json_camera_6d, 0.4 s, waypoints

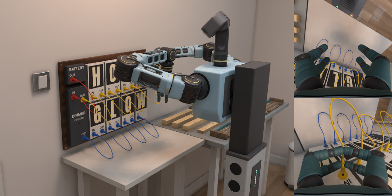R -9 -50 1969, -34 93 -13, -55 -31 -78, 0, tips 19 -4 106, 19 6 107, -19 10 106, -19 -10 106. L 87 -2 1736, -6 96 29, -24 27 -93, 70, tips 19 43 129, 19 -43 129, -19 -43 129, -19 43 129. Base. Camera 741, 1 -96 -27
{"right": {"position": [-0.009, -0.050, 1.969], "rotation": [0.763, 0.198, -0.615, -0.547, -0.309, -0.778], "gripper": 0.000, "thumb": [0.019, -0.004, 0.106], "index": [0.019, 0.006, 0.107], "middle": [-0.019, 0.010, 0.106], "ring": [-0.019, -0.010, 0.106]}, "left": {"position": [0.087, -0.002, 1.736], "rotation": [0.970, 0.121, -0.212, -0.237, 0.267, -0.934], "gripper": 0.070, "thumb": [0.019, 0.043, 0.129], "index": [0.019, -0.043, 0.129], "middle": [-0.019, -0.043, 0.129], "ring": [-0.019, 0.043, 0.129]}, "base": [0.000, 0.000, 0.000]}

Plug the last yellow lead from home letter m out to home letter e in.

{"right": {"position": [-0.021, -0.053, 1.979], "rotation": [0.757, 0.220, -0.615, -0.544, -0.309, -0.780], "gripper": 0.000, "thumb": [0.018, 0.008, 0.095], "index": [0.019, -0.013, 0.086], "middle": [-0.019, -0.009, 0.088], "ring": [-0.019, 0.009, 0.088]}, "left": {"position": [0.088, -0.002, 1.736], "rotation": [0.970, 0.120, -0.212, -0.237, 0.267, -0.934], "gripper": 0.070, "thumb": [0.019, 0.043, 0.129], "index": [0.019, -0.043, 0.129], "middle": [-0.019, -0.043, 0.129], "ring": [-0.019, 0.043, 0.129]}, "base": [0.000, 0.000, 0.000]}
